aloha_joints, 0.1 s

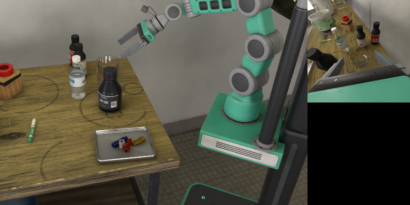R joints 25 -11 25 106 -42 18 -26, 592 -3 158, 68 39 -62, 51 -86 1, 110. Torso joints 530. Camera -43 1414 1005, 26 -77 -58, -93 -36 6
[0.431, -0.188, 0.442, 1.844, -0.739, 0.314, -0.456, 1.00, 0.530]

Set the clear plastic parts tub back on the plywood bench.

[0.442, -0.200, 0.422, 1.835, -0.753, 0.369, -0.433, 1.00, 0.530]
